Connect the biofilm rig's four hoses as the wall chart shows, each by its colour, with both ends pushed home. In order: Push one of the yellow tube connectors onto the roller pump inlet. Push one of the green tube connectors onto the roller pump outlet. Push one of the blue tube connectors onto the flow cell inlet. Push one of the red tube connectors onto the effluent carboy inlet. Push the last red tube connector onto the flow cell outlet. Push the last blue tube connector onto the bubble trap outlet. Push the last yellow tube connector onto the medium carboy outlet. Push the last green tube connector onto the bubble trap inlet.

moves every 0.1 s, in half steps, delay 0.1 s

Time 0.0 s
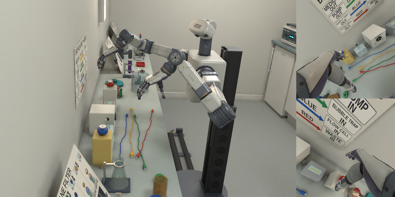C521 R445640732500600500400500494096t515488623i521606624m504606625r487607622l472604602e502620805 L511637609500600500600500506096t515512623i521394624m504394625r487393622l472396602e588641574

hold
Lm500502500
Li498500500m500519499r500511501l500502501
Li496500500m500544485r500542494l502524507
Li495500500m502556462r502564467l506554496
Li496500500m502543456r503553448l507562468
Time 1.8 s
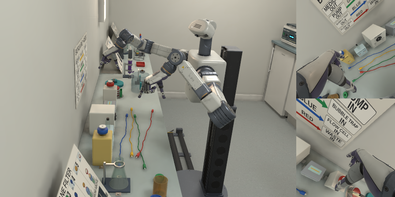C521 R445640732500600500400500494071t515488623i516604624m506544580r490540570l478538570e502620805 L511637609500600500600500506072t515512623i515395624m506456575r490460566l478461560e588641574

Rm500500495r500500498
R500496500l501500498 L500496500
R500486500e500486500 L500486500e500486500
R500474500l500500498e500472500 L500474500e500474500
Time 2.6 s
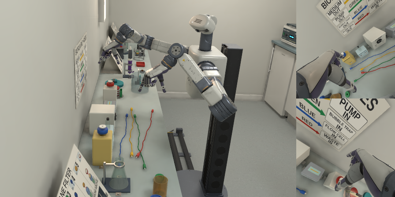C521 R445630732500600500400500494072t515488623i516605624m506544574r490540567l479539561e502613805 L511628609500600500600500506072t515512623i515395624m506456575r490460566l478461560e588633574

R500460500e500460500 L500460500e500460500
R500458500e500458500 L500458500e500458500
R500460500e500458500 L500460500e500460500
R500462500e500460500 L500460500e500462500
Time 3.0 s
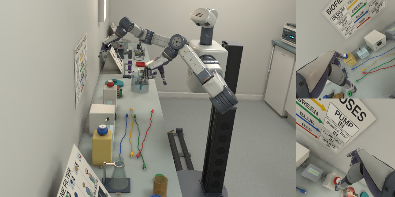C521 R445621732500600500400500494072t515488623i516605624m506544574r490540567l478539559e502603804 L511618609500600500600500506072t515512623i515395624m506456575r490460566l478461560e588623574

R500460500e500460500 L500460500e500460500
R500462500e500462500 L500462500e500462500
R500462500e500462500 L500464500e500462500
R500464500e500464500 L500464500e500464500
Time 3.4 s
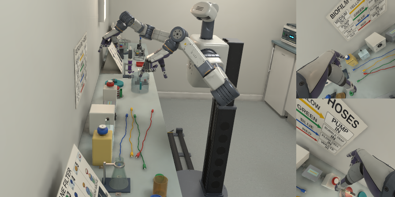C521 R445613731500600500400500494072t515488623i516605624m506544574r490540567l478539559e502595804 L511610609500600500600500506072t515512623i515395624m506456575r490460566l478461560e588615574

R500466500e500464500 L500464500e500466500
R500464500e500464500 L500464500e500464500
R500464500e500464500 L500464500e500464500
R500468500e500466500 L500468500e500468500
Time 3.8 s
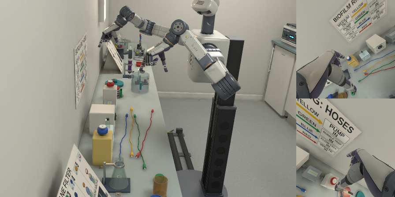C521 R445605732500600500400500494072t515488623i516605624m506544574r490540567l478539559e502587804 L511603609500600500600500506072t515512623i515395624m506456575r490460566l478461560e588608574

R500478500e500472503 L500478500e501478502
hold
hold
hold
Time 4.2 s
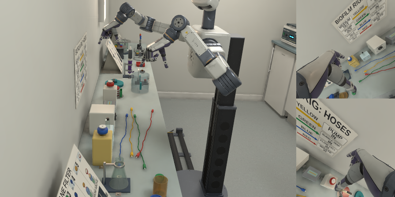C521 R445602732500600500400500494072t515488623i516605624m506544574r490540567l478539559e502582805 L511599609500600500600500506072t515512623i515395624m506456575r490460566l478461560e588603574

hold
hold
B500499500
B500493500
B500483500
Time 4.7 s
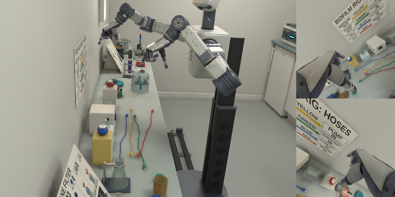C521 R445602732500600500400500494072t515488623i516605624m506544574r490540567l478539559e502582805 L511599609500600500600500506072t515512623i515395624m506456575r490460566l478461560e588603574

B500471500
B500460500
B500450500
L499496508 B500442500
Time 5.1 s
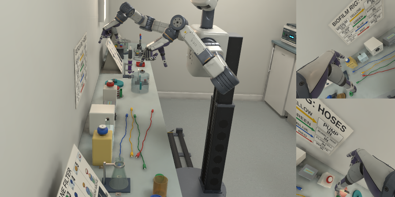C521 R445602741500600500400500494072t515488623i516605624m506544574r490540567l478539559e502582815 L510599618500600501600500506072t515512623i515395624m506456575r490460566l478461560e588603585

B500436500
B500434500
B500432500
B500432500
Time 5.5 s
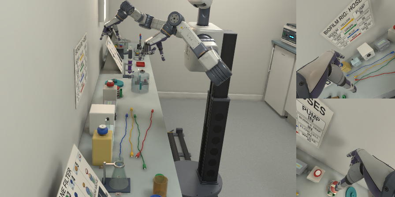C521 R443602768500600500400500494072t515488623i516605624m506544574r490540567l478539559e500582841 L509599645500600500600500506072t515512623i515395624m506456575r490460566l478461560e586603611

B500435500
B500440499
B500446499
B500455500
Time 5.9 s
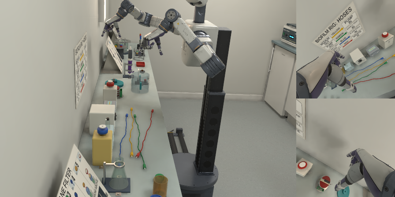C521 R441602796500600500400500494072t515488623i516605624m506544574r490540567l478539559e499582869 L507599673500600500600500506072t515512623i515395624m506456575r490460566l478461560e584603638

B500465500
B500476500
B500487500
hold
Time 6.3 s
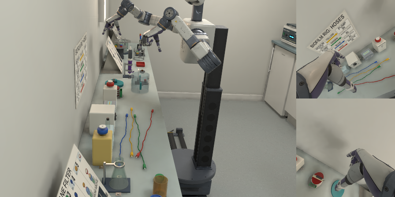C521 R441602812500600499400500494072t515488623i516605624m506544574r490540567l478539559e498582885 L506599689500600500600500505072t515512623i515395624m506456575r490460566l478461560e583603654

hold
hold
hold
hold
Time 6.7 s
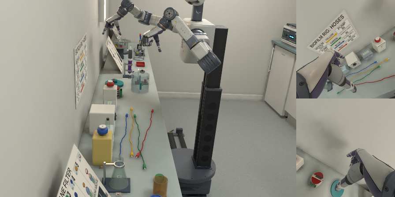C521 R441602812500600500400500494072t515488623i516605624m506544574r490540567l478539559e498582885 L506599689500600500600500506072t515512623i515395624m506456575r490460566l478461560e584603655

hold
hold
hold
hold
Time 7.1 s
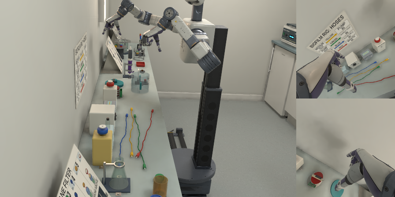C521 R441602813500600500400500494072t515488623i516605624m506544574r490540567l478539559e498582886 L506599690500600500600500506072t515512623i515395624m506456575r490460566l478461560e583603655

hold
R500502497496500498500
R502506490492500497500
R503512482486500493500
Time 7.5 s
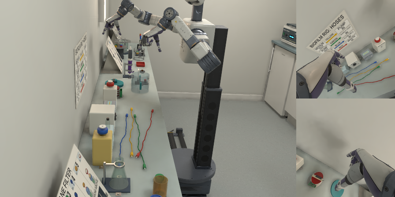C521 R441602812500600499400500494072t515488623i516605624m506544574r490540567l478539559e498582886 L506599689500600500600500506072t515512623i515395624m506456575r490460566l478461560e583603655

R504514470481500493500
R504518465475502490500
R506520461469502485500
R508520457462504483500
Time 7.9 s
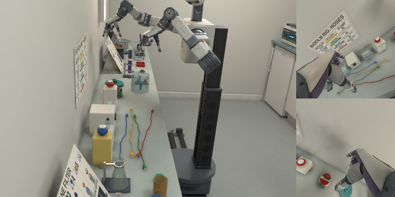C521 R442604806506599486400505494072t515488623i516605624m506544574r490540567l478539559e497586885 L506599689500600500600500506072t515512623i515395624m506456575r490460566l478461560e583603655

R511518451456506480500e496552495 Le500500500
R513516447452508475500e499558496
R510512447447510472500e502562496
R508508448442512466500e503570492
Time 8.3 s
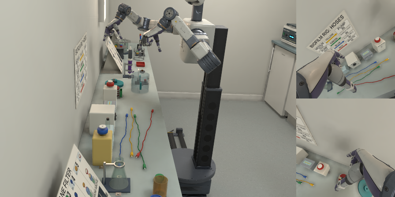C521 R444608795519588457402518495072t515488623i516605624m506544574r490540567l478539559e497596884 L506599689500600500600500506072t515512623i515395624m506456575r490460566l478461560e583603655

R506502452438514461500
R503494458434518457500
R503484463427520452500
R502470472422518446500
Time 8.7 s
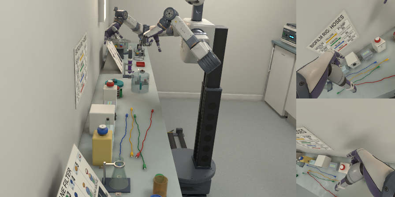C521 R446607783532553422409542491072t515488623i516605624m506544574r490540567l478539559e498610883 L506599689500600500600500506072t515512623i515395624m506456575r490460566l478461560e584603655

R504450483412516438500
R510426499402514432500
R517406520399510431500e543586498
R522392541399502431500e544574502
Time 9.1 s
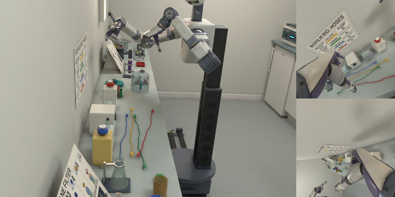C521 R447594779529483406431565467072t515488623i516605624m506544574r490540567l478539559e504628881 L506599689500600500600500506072t515512623i515395624m506456575r490460566l478461560e584603655

R524388561401496434500e541562502
R524396577404490435500e543558500
R522408590410486435500e541552499
R517426599411480434500e541550499
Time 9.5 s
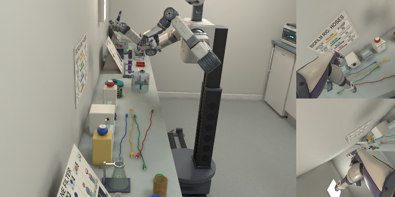C521 R450569792504418443463552423072t515488623i516605624m506544574r490540567l478539559e512641882 L506599689500600500600500506072t515512623i515395624m506456575r490460566l478461560e583603655

R509448603416476433500e543548498
R502474601420474429500e544546496
R496500596426472426500e548544498
R489528589429468424500
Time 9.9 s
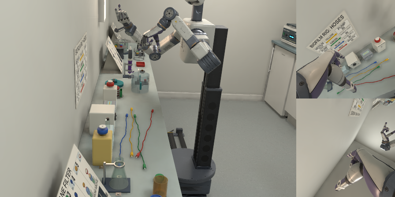C521 R450558816462408496493508401072t515488623i516605624m506544574r490540567l478539559e521650883 L506599689500600500600500506072t515512623i515395624m506456575r490460566l478461560e583603655

R486554578432466421500
R485580568437466420500e559538507
R484602561441468416500e564536511
R486624551444468414500e569530519
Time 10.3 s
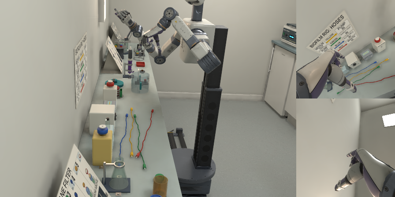C521 R445570834416449518506459409072t515488623i516605624m506544574r490540567l478539559e533658885 L506599689500600500600500505072t515512623i515395624m506456575r490460566l478461560e583603655

R495638546444470414500e572522528
R507652544446472412500e578518533
R519654544447476411500e579510537
R534648542448482412500e579500540
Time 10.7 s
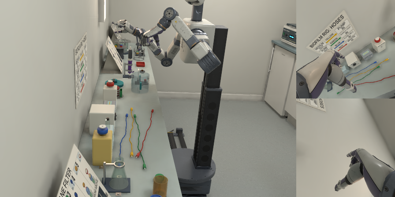C521 R443601844401514504487428432072t515488623i516605624m506544574r490540567l478539559e548663891 L506599689500600500600500505072t515512623i515395624m506456575r490460566l478461560e583603655

R547638539451486415500e576494540
R558626534454488419500
R569610531455492423500
R575590525459494427500
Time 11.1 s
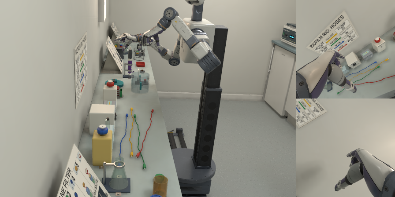C521 R454632851428566478447427456072t515488623i516605624m506544574r490540567l478539559e564662900 L506599689500600500600500505072t515512623i515395624m506456575r490460566l478461560e584603655

R578574520461496430500
R577558516467496436500
R574546513469496440500e543472532
R570534511474498446500e537470531
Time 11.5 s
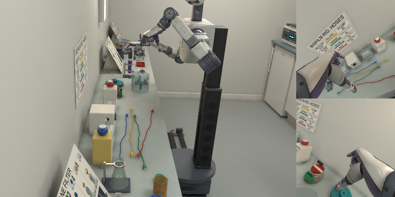C521 R469648854462582457420448471072t515488623i516605624m506544574r490540567l478539559e577658906 L506599689500600500600500505072t515512623i515395624m506456575r490460566l478461560e584603655

R566524509477498451500e533472527
R559516507479498457500e528476523
R552510505483498462500e523478520
R545506503485498468500e519480516
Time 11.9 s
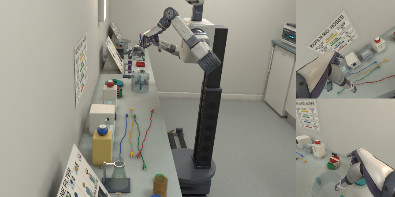C521 R487655856497579439405479477072t515488623i516605624m506544574r490540567l478539559e585652911 L506599689500600500600500505072t515512623i515395624m506456575r490460566l478461560e584603655

R537502503488498474500e516484513
R528502502490498479500e512488511
R521502503494500484500
R513500502497500490500
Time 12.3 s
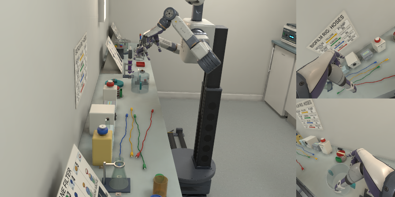C521 R495656856513572432403496477072t515488623i516605624m506544574r490540567l478539559e588649914 L506599689500600500600500506072t515512623i515395624m506456575r490460566l478461560e583603655

hold
hold
Rt500502501i500498501 L498514507t500498501i500504501
Rt500512501i499489501 L493534516t500488501i500517499
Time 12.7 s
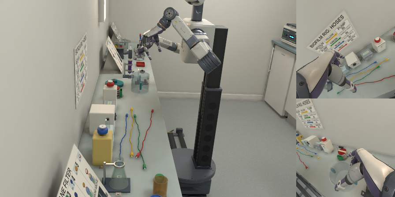C521 R497656856516571431403500477072t515488623i516605624m506544574r490540567l478539559e589648915 L506599689500600500600500506072t515512623i515395624m506456575r490460566l478461560e583603655

L488562529503500500500i500516498
Rt500513501i500487499 L483584538506500500500t500487501i500514493
Ri500487490 L481602545511500501500i501513484
Rt500503498i501486484 L479610549514500501500t500496498i501512486
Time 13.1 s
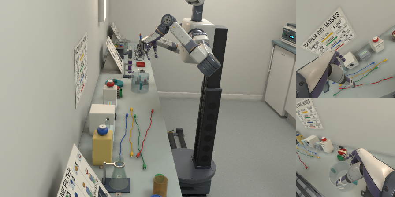C521 R497656856516571431403500477053t515501626i515593625m506544574r490540567l478539559e589648915 L504610695500600502600500506050t515500626i515413622m506456575r490460566l478461560e584609656

R502500499t500506493i501489484 L479612552514500501500t500494493i501510490
Rt500510486i501491491 L481610551514500501500t500490486i501509497e516534513
Rt500511483i500497497 L479610549515500503500t500489483i500506499
Rt501510487i501495500 L479610549515500503500t501490487i501505500
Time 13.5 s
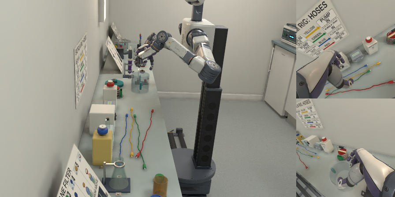C521 R497656856516571431403500477036t516509619i516577608m506544574r490540567l478539559e589648915 L499634706500599512600499505034t516491619i517427608m506456575r490460566l478461560e587618658

Rt500504498i500499500 L478612551515500503500t501490494i500503500
Rt500506501i502491497m500500499r500501498l501501499 L478612551514500501500t501490498
Rt500503499i500499500m500499500r500501500l501500500 L478612551517500501500t500497499i500503499m500500499
Rt500506497i501493498m500500499r500500499l501500499 L478612551517500501500t501491497i502512495m500500497r500499498l501499498
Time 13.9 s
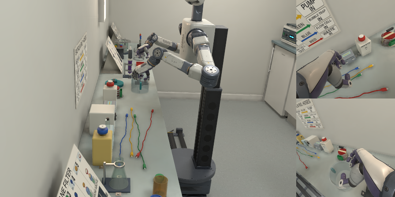C521 R497656856516571431403500477025t516518609i517572607m506544574r490540566l478539559e589648915 L495657717499597522600500505019t516478607i517432608m506456575r490460566l478461560e588626661

Rt501516493i502486494m500500497r500500497l500500498 L479612549514500501500t501498500i500501500m500501500r500499500l501500500
Rt500500499i499503501m500500501r500499500l500500501 L478610548513500502500m500500501
Rt501497500r500500501 L478612551514500501500i499494503r500500501l500500501
Ri498511504m500500502l500500502 L478612551514500501500t500500501
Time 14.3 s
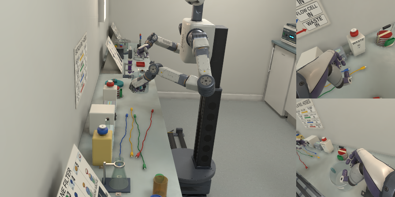C521 R497656856516571431403500477008t516530604i519561603m506544572r490540564l479539558e589648915 L491680728499594533600500505011t517473606i518436607m506457574r490459566l479461559e587643671

Rm500500501 L478606545510500502500
L481598540507500502500
L485572529
L490546519
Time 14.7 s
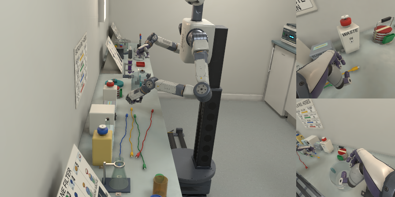C521 R497656856516571431403500477021t517522606i517572608m506543574r490540566l478539560e589648915 L486702738498591541600500504013t517473607i517433608m506456574r490459566l479461560e586656683

L495520510
hold
L500500500
hold
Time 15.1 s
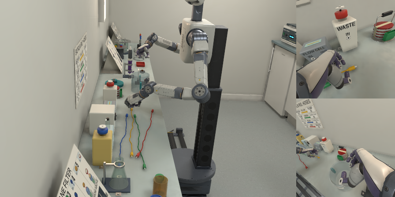C521 R497656856516571431403500477021t517522606i517572608m506543574r490540566l478539560e589648915 L485709741498591541600500504013t517473607i517433608m506456574r490459566l479461560e585659687

L499502498
L494506502
L492514507
L491528511500498500500
L489540512
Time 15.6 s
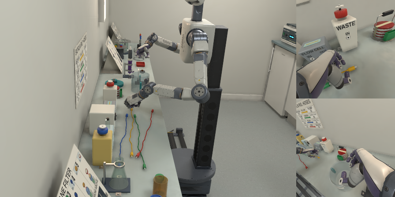C521 R497656856516571431403500477021t517522606i517572608m506543574r490540566l478539560e589648915 L484710741498591541600500504013t517473607i517433608m506456574r490459566l479461560e584660688

L494540511
L497530508
L500520506
L500510503
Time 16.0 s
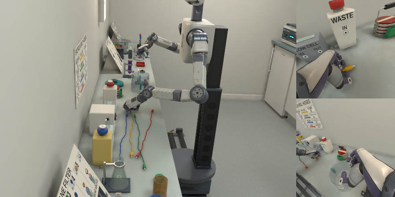C521 R497656856516571431403500477021t517522606i517572608m506543574r490540566l478539560e589648915 L482718744498591541600500505013t517473607i517433608m506456574r490459566l479461560e583663692

hold
hold
L501506502t500495500i501505500
L500508503499502498500
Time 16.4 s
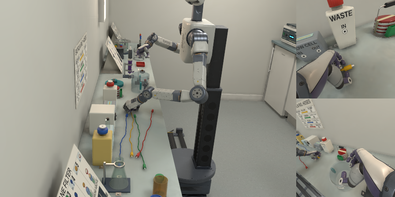C521 R497656856516571431403500477021t517522606i517572608m506543574r490540566l478539560e589648915 L482718744498591541600500505013t518473606i517433608m506456574r490459566l479461560e583664692

Li500505500
Li500505500
Li500505500
Lt499499500
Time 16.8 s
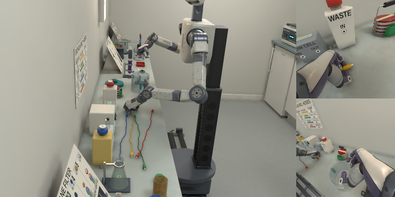C521 R497656856516571431403500477021t517522606i517572608m506543574r490540566l478539560e589648915 L482719744498591540600500504005t518468606i518439608m506456574r490459566l479461560e582664692

Lt499502500i500501500
Lt501491495i502509495m500500498r500500498l500500499
Lt502481489i504518488m500500497r500500497l500500497
Lt503474484i505523483m500500497l501500497
